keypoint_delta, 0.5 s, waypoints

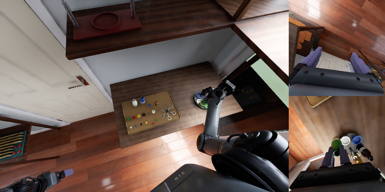R 489 760 307, -1 100 0, -4 0 100, 21. L -447 692 -168, 0 100 0, -85 0 -52, 94. Base. Head -31 66. Camera 944, 0 91 41, 100 0 0

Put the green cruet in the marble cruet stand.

R578525509498500521505500480 L500500500500500500500500500 B500500500 E501500
